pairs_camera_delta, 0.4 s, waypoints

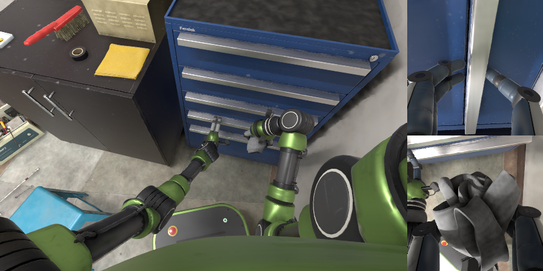R 214 21 792, 4 34 94, 96 24 -13, 24, tips 0 -20 146, 12 21 147, -12 21 146. L 71 -69 1005, 24 -82 52, -2 53 85, 29, tips 0 23 146, 12 -23 146, -12 -23 146. Base. Camera 979, 0 -46 -89

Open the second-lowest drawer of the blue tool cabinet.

R: position x=+0 y=+0 z=+0 grip=-1 thumb thumb_x=+0 thumb_y=+0 thumb_z=+0 index index_x=+0 index_y=-1 index_z=+0 middle middle_x=+0 middle_y=+0 middle_z=+0 | L: position x=+1 y=-6 z=+4 rotation rx=-0.2 ry=+0.0 rz=+0.0 grip=-18 thumb thumb_x=+0 thumb_y=-13 thumb_z=-5 index index_x=+0 index_y=+9 index_z=-3 middle middle_x=+0 middle_y=+9 middle_z=-3 | base forward=+0 left=+0 turn_left=+0.0
